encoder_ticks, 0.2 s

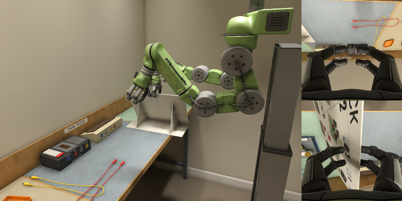R joints 1 16 69 26 67 -144 -30, 596 -167 232, 0 16 -99, 0 99 16, 29, tips 18 -22 130, 18 23 131, -18 22 130, -18 -23 130. L joints 7 -23 89 74 114 155 17, 512 252 344, 43 6 -90, -1 100 6, 20, tips 18 18 131, 18 -18 131, -18 -18 131, -18 18 130. Torso joints 810. Base. Camera 30 1107 660, 40 -86 -31, -91 -42 -2
2059,2225,2838,2346,2809,406,1705,29,18,-22,130,18,23,131,-18,22,130,-18,-23,130,2129,1792,3063,2894,3342,3810,2238,20,18,18,131,18,-18,131,-18,-18,131,-18,18,130,810,0,0,2048

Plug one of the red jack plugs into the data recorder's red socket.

2056,2235,2866,2318,2826,385,1726,29,18,-22,131,18,23,131,-18,23,130,-18,-23,131,2129,1791,3063,2894,3342,3810,2238,20,18,18,131,18,-18,131,-18,-18,131,-18,17,131,810,0,0,2048
